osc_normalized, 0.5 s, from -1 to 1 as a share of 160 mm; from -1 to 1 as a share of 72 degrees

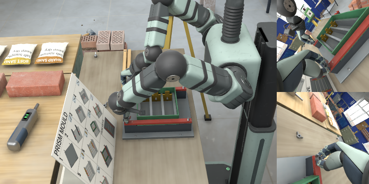R 451 -97 82, -1 0 -100, 69 -72 0, 7, tips 10 28 104, 21 49 105, 6 47 105, -8 36 47. L 452 113 82, 1 -1 -100, 3 100 -1, 9, tips 15 -29 104, 20 -52 106, 6 -49 106, -9 -36 47. Base. Camera 346 1166 1065, 4 -78 -63, -100 -1 -5

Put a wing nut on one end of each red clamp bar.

[0.000, 0.000, 0.023, -0.003, -0.001, -0.425, 1.00, 0.013, 0.000, 0.000, 0.000, 0.000, 0.000, 0.000, 0.000, 0.000, 0.000, 0.000, 0.000, -0.002, -0.002, 0.025, 0.006, 0.000, -0.433, 1.00, -0.006, 0.002, 0.005, 0.000, 0.000, 0.000, 0.000, 0.000, 0.000, 0.000, 0.000, 0.000, -0.001, 0.001, 0.001]
